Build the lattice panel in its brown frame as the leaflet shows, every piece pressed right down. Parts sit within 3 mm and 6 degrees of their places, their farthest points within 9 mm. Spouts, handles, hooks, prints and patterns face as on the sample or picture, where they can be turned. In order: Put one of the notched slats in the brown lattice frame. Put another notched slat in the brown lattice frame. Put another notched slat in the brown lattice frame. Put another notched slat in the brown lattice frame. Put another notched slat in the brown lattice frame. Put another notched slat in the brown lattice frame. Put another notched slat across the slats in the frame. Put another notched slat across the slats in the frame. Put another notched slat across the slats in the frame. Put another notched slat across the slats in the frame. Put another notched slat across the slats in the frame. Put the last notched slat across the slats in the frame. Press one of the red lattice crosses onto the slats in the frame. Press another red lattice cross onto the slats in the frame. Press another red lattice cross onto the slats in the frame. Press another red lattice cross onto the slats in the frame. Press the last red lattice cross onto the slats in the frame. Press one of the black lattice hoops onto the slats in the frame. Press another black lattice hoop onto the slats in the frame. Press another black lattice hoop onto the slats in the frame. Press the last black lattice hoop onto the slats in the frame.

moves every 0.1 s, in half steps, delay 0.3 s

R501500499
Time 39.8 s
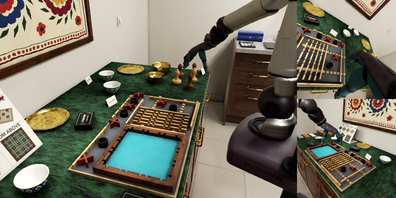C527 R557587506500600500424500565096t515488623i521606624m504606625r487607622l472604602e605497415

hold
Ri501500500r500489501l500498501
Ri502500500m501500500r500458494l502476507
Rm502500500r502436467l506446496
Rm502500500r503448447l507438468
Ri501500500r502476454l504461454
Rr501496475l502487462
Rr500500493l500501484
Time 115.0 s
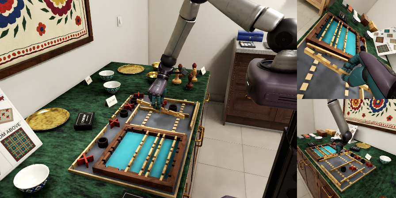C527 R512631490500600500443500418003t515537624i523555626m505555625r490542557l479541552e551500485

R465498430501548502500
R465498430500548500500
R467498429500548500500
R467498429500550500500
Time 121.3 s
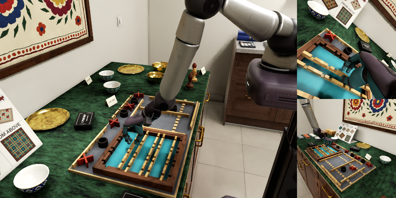C527 R484638434495600501406494534011t514533624i524559625m505560625r490543556l478540554e538505411

R504536500
R505542502m500503501r500500502
R505540502i501502501r500500502
R505532502
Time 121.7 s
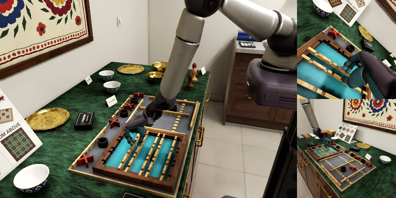C527 R486640433499600500405499532011t515533624i523560625m506559624r490540562l479539558e537505412

Ri501504502m500504502r500500501
Ri501505502
Ri501506503m501505503
Ri501507503
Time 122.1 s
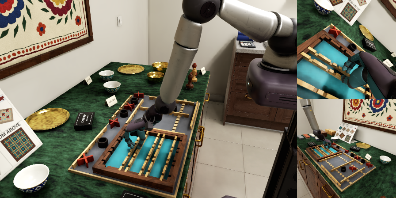C527 R486644433498600500405498532011t515532624i523558624m506559624r490540565l478539559e535509413

Rm501506503
Ri502509503
hold
R508508504i502510503m500507503
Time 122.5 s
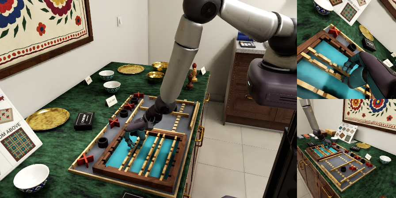C527 R486643433498600500405498532011t515532624i523557624m506559624r490540566l478539559e535509413

R507476508i502511503
R499456532m500507503
R486448567m500503501
R480458601i499496499m500497499
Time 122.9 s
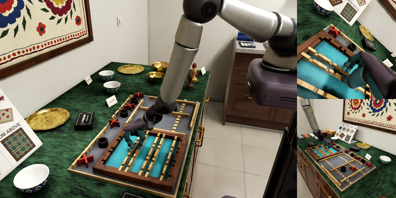C527 R486643433498600500405498532011t515533624i523558625m506560625r490540566l478539559e535508413

R476476624i499494498m500495498
R473490634i499494498
R470496637
R470498639
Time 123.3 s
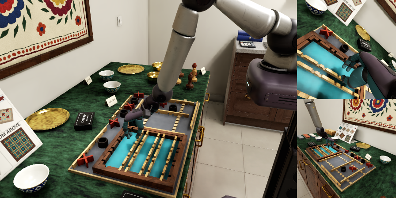C527 R484636444500600500405500532017t515533624i525566627m506564627r490540566l478539559e536502421

R470498639
R472498638
R472498638
R470498639
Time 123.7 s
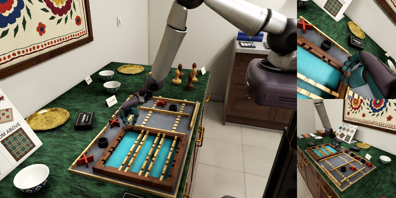C527 R478636467500600500405500532013t515533624i524562625m506561625r490540566l478539559e534502444

R470498637
R470498637
R470498637
R471498634
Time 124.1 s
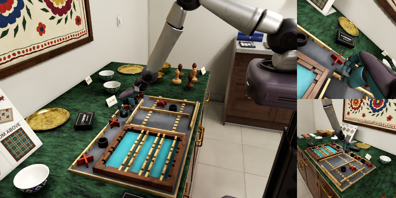C527 R473636490500600500405500532013t515533624i524562625m506561625r490540566l478539559e538505467

R473502629
R478506613
R482514594
R488520566
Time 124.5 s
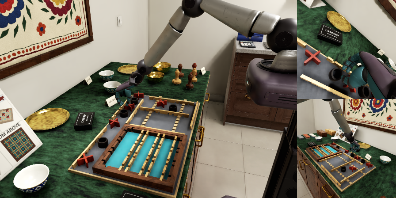C527 R468636510500600500405500532013t515533624i524562625m506561625r490540566l478539559e546514487

R494524541
R499522520
hold
hold
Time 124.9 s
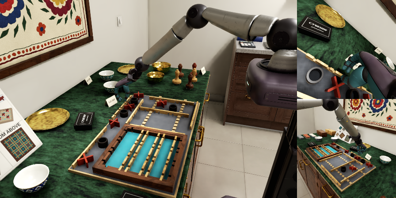C527 R464639528500600500405500532013t515533624i524562625m506561625r490540566l478539559e554527499

hold
hold
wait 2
R500498496500498500500
R500498494
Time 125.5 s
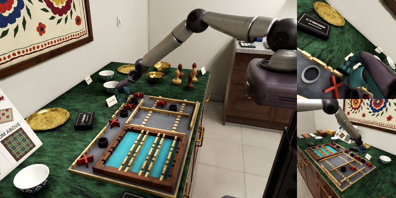C527 R464641530500600500405500532013t515533624i524562625m506561625r490540566l478539559e554531501

hold
hold
hold
hold
R501516497
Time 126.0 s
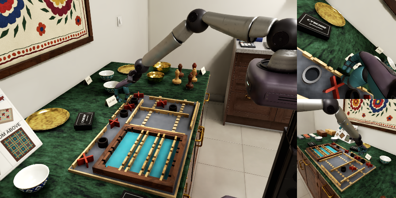C527 R464641529500600500405500531013t515533624i524562625m506561625r490540566l478539559e554532501

R500532496
R500540494
R499534496
R501522497
R502510499
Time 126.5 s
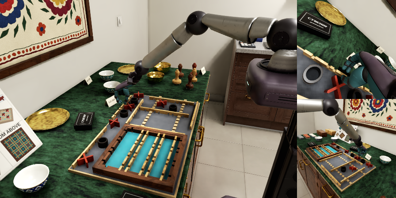C527 R464644529500600500405500531013t515533624i524562625m506561625r490540566l478539559e554534500

hold
hold
hold
hold
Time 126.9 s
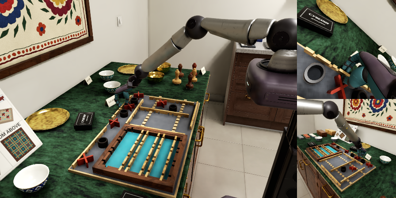C527 R464648528500600500405500531013t515533624i524562625m506561625r490540566l478539559e554538500

hold
R503498501
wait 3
Rt500504500i500496500m500495500
hold
Rt500504500i500496500m500495500
Rt500504500i500495500m500494500
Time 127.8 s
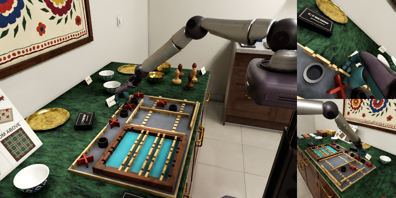C527 R464648529500600500405500531013t515533624i524562625m506561625r490540566l478539559e554538500

Rt500499500m500499500
Ri500495500
Rt501508498i499498499m499496498
Rt501516495i498496498m499493497r500500497l501501498
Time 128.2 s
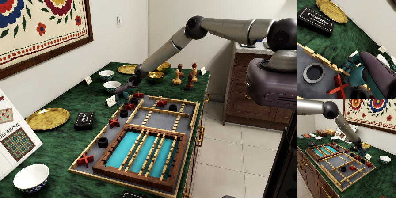C527 R464648529500600500405500531006t515536625i524558625m506557626r490540566l478539559e554538500

R504496499t502521493i498495497m499491496
R502484499i498493497r500500497l501501497
R502468499i499492497m500490495r500500497
R502444499t502517494l500500498
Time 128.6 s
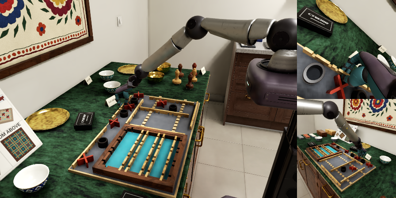C527 R464648529500600500405500531004t515536625i524555625m506555626r490540565l478539559e554538500

R502428493r500500497l500500498
R502420471
R504428443r500501497l500501498
R506448408
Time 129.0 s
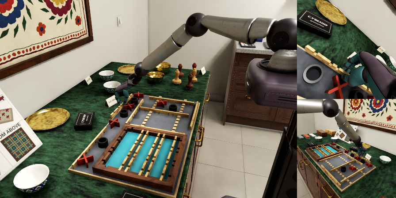C527 R464644529500600500405500531003t515538624i524556625m507555626r490540561l479540556e554534500

R510470383
R513486367r500501498l500501498
R514494365502500499500
R514496365
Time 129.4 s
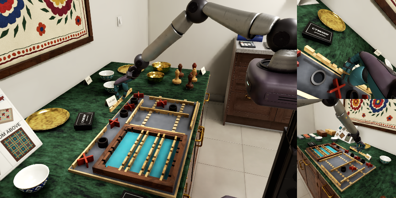C527 R464632521500600500405500531003t515538624i524556625m507555626r490541558l478541553e552519496

R512498365r500501499
R511498364
R511498364
R513498363502502499500
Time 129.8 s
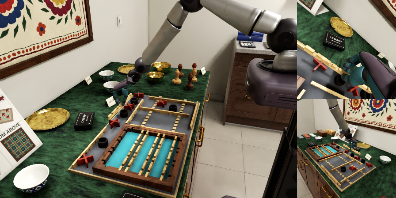C527 R466631499500600501405500531003t516538624i524556625m507555626r490542557l478542551e542507477

R513498363
R513498363
R512500365501500497500
R511504374
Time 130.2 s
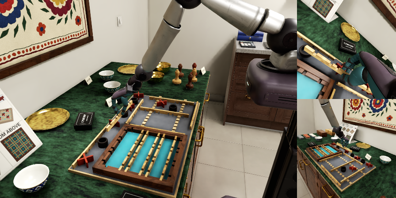C527 R467631476500600501405500531003t516538624i524556625m507555626r490543556l478542551e535503453

R511510385
R510522407
R510532430
R506534457
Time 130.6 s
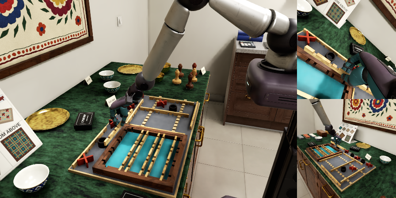C527 R469631453501600502405500532003t516538624i524556625m507555626r490543556l478542551e535502428

R505532479
R502520493
hold
hold
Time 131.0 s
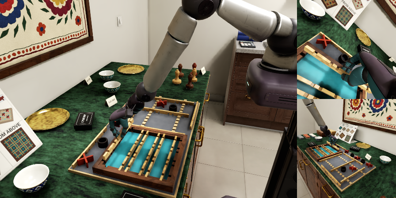C527 R470636439501600502405500532003t516538624i524556625m507555626r490543556l478542551e536507414

hold
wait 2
R503498503
hold
R503498503
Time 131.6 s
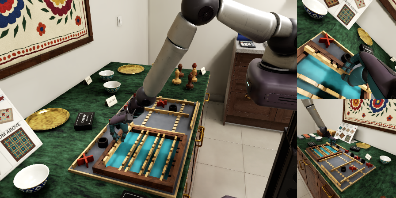C527 R470638438501600502405500532003t516538624i524556625m507555626r490543556l478542551e535509412

hold
hold
Rt501517494l501499503
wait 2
Rl501499502
hold
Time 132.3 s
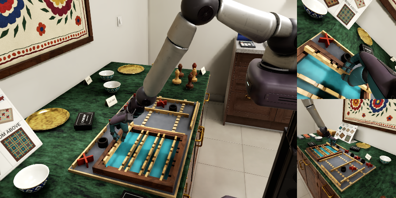C527 R470638439501600502405500532003t515538624i524556625m507555626r490543556l478541552e535509413

Rl501499501
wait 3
R503504503502498506500e500516483
R503508503505496509500e502520476
R505512502505496509500e502520476
R504510500e499520485
R502506499
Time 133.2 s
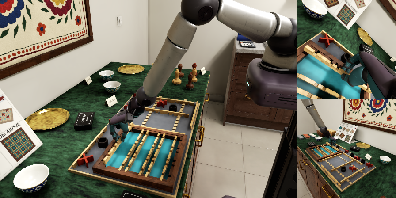C527 R470638439501600502405500532003t515538624i524556625m507555626r490543556l479540555e535510412

R502506499
R500506500
R503506501
R503506501498500501500
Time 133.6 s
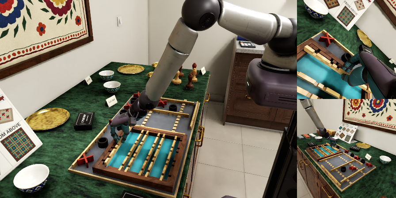C527 R470641439497600505405496530003t515538624i524556625m507555626r490543556l479540555e535513409

R503506501
R503508501496500501500
R503510501
R503508503
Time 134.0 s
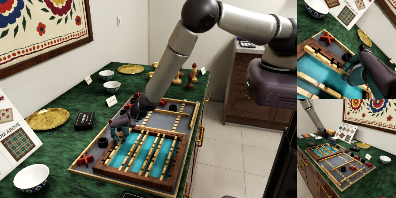C527 R470642439497600504405495530003t515538624i524556625m507555626r490543556l479540555e535514409

hold
hold
R503498501
R503494501503500501500
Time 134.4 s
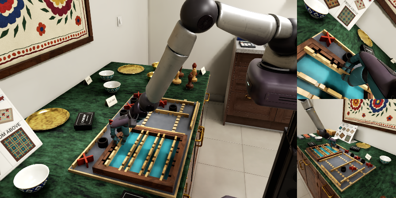C527 R470643439496600503405495530003t515537625i524555625m507555625r490543556l479540555e534514410

R504494500
R504494500503500501500
hold
hold
R503494501501500497500
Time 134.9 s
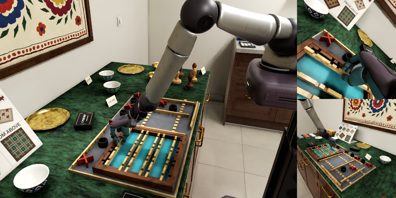C527 R470642439496600503405495530003t515537625i524555625m507555625r490543556l479540555e535514409

R503492501502500495500
hold
R502494499501502497500
hold
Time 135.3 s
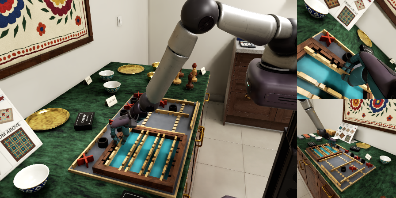C527 R470642439496600504405495530003t515537625i524556625m507555626r490543556l479540555e535514409

hold
hold
R503494501501500497500
R501492502502500495500
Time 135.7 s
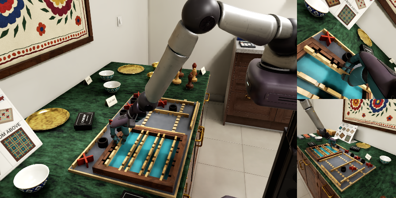C527 R470642439498600505405497530003t515537625i524556625m507555626r490543556l479540555e535514408

R500492500502500495500
R502494499
hold
hold
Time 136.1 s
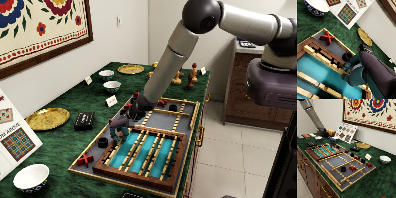C527 R470642439500600506405498531003t515537625i524556625m507555626r490543556l479540555e536514407

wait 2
R503500501498500501500
R503502501497500503500
hold
R503502501497500503500
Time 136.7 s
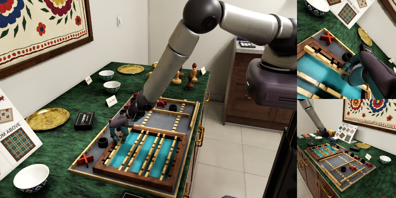C527 R470641438501600507405499531003t515537625i524555625m507555626r490543556l479540555e536514407

R503502501496500501500
R503504501496500501500
R503506501496500501500
R503508501
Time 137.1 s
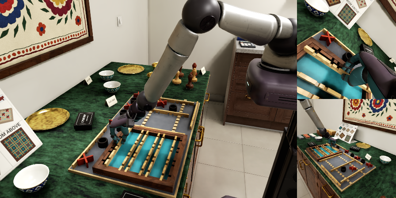C527 R470642438500600505405498531003t515537625i524555625m507555626r490543556l479540555e535514408

hold
hold
R503504501
hold
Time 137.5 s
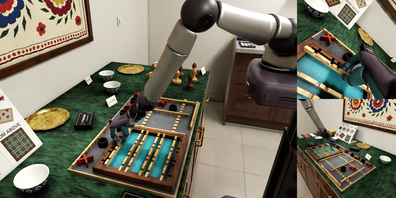C527 R470642438499600503405498531003t515537625i524555625m507555625r490543556l479540555e535514410

hold
R503502501t501509498i499496499m499495498l500499501
R503498501t500501500i500500501m500499500l500500501
R503496501t500498500i500502500m500502500l500501500
R504490500t500496500i500504500m500504500l500501499
R506474500t500496499i500505499m500505499
R510460498498500501500
R518470496496500500500t500499500i500502500m500503500r500499502l500500502
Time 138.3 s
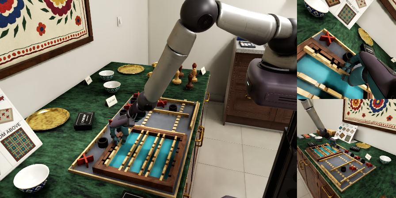C527 R470642439499600503405498531006t515535625i524556626m507556626r490543556l479540555e535514411

R525490493495502498500r500498506
R523514494495502498500r500499505l500500503
R514524497r500499503
R507532502r500500502
